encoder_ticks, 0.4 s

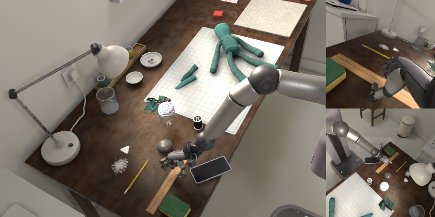R joints 113 -19 25 79 27 15 1, 553 183 29, 0 50 -87, 100 0 0, 29, tips 13 10 91, 13 68 91, 5 37 62, -8 34 55. Torso joints 704. Camera 108 692 1155, 43 -51 -75, -85 -51 -13
3333,1835,2338,2951,2361,2215,2055,29,13,10,91,13,68,91,5,37,62,-8,34,55,704

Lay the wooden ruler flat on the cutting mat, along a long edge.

3289,1844,2349,2927,2371,2233,2012,29,13,10,90,13,68,91,5,37,62,-8,34,56,703
